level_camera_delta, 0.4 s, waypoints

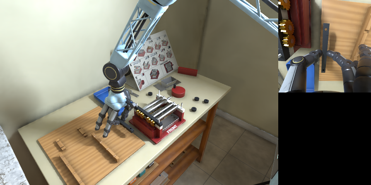R -109 636 656, -3 100 -2, -71 -3 -71, 10, tips 0 -18 175, 30 110 168, 0 15 177, -30 110 168. Base. Camera 697, -2 59 81, 100 3 0

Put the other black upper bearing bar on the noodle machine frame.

R503439501500504500490t500511496i500487507m500482492r500487507 B500500500
